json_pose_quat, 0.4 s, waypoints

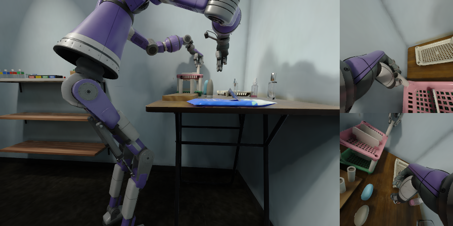R 517 -232 917, 0 0 -100, 87 50 0, 24, tips 15 27 124, 24 66 125, 7 66 125, -10 40 66. L 715 96 985, 1 -3 -100, -95 30 -2, 14, tips 15 -31 124, 25 -58 125, 7 -61 125, -10 -43 56. Base. Camera -280 -763 806, 62 77 -16, 78 -63 0
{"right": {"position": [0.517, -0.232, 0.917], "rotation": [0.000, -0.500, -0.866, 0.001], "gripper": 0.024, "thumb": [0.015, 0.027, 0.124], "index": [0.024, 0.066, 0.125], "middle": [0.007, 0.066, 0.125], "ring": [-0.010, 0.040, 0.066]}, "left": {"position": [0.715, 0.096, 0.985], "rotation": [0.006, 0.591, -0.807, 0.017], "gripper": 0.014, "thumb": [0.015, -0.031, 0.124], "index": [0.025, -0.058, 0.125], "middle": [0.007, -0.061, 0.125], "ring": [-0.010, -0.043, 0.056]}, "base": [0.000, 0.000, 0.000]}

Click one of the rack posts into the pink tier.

{"right": {"index": [0.024, 0.067, 0.125]}, "left": {"position": [0.715, 0.096, 0.979], "gripper": 0.000, "thumb": [0.019, -0.050, 0.118], "index": [0.022, -0.046, 0.121], "middle": [0.006, -0.054, 0.122], "ring": [-0.010, -0.042, 0.056]}}
